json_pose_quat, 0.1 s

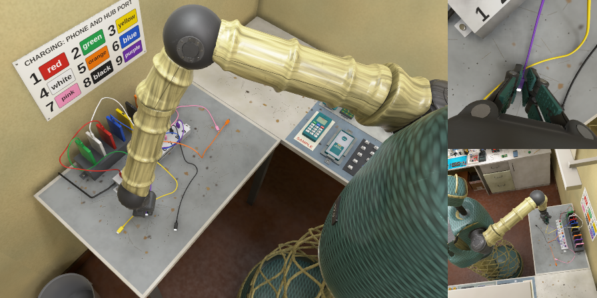R 696 -16 23, 6 -22 -97, -97 -25 0, 12. Camera 382 350 1117, 11 -52 -84, -94 -32 7
{"arm": {"position": [0.696, -0.016, 0.023], "rotation": [0.071, 0.784, -0.610, 0.092], "gripper": 0.012}}

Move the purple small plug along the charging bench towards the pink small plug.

{"arm": {"position": [0.698, -0.016, 0.021], "rotation": [0.070, 0.783, -0.611, 0.092], "gripper": 0.009}}
